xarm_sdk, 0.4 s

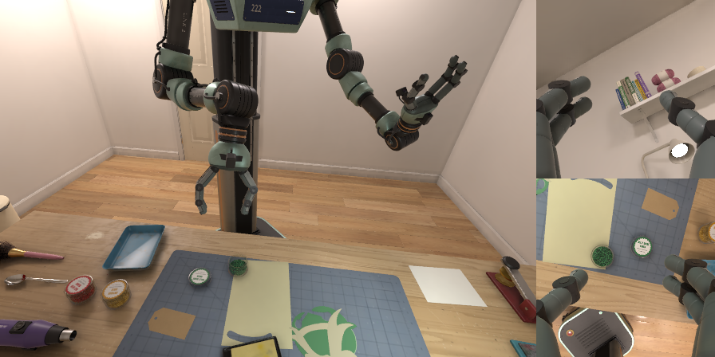R 426 -374 195, 21 -29 -93, -48 -86 16, 76, tips 0 -47 146, 12 46 147, -12 46 147. L 609 73 478, 32 -45 83, -34 -87 -35, 68, tips 0 43 146, 12 -42 147, -12 -42 147. Camera 828 -587 542, -66 55 -51, 62 78 4
right.set_servo_cartesian([426.4, -373.8, 195.5, 170.3, -18.5, -26.1])
right.set_gripper_position(509)
right.move_thumb(0.0, -46.8, 145.5)
right.move_index(11.5, 45.9, 146.8)
right.move_middle(-11.5, 45.9, 146.8)
left.set_servo_cartesian([608.6, 72.5, 478.3, -22.7, -25.8, 169.0])
left.set_gripper_position(459)
left.move_thumb(0.0, 43.1, 145.6)
left.move_index(11.5, -42.0, 146.9)
left.move_middle(-11.5, -42.0, 146.9)

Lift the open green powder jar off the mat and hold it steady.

right.set_servo_cartesian([441.6, -339.6, 194.8, 179.9, -18.1, -52.4])
right.set_gripper_position(512)
right.move_thumb(0.0, -46.9, 145.5)
right.move_index(11.5, 46.4, 146.8)
right.move_middle(-11.5, 46.4, 146.8)
left.set_servo_cartesian([608.6, 72.6, 478.2, -22.7, -25.8, 169.0])
left.set_gripper_position(460)
left.move_thumb(0.0, 42.7, 146.0)
left.move_index(11.5, -42.4, 146.9)
left.move_middle(-11.5, -42.4, 146.9)
